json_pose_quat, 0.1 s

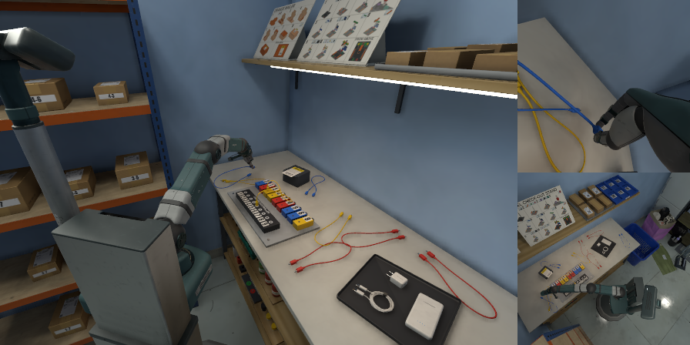R 862 -22 108, 23 -25 -94, 94 29 15, 0, tips 10 35 124, 17 56 126, 7 45 63. Base. Camera -438 -438 742, 86 25 -45, 26 -96 -3
{"arm": {"position": [0.862, -0.022, 0.108], "rotation": [0.167, 0.595, 0.786, -0.030], "gripper": 0.000, "thumb": [0.010, 0.035, 0.124], "index": [0.017, 0.056, 0.126], "middle": [0.007, 0.045, 0.063]}, "base": [0.000, 0.000, 0.000]}

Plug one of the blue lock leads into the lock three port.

{"arm": {"position": [0.858, -0.033, 0.124], "rotation": [0.132, 0.646, 0.752, -0.001], "thumb": [0.016, 0.053, 0.118], "index": [0.020, 0.037, 0.119]}}
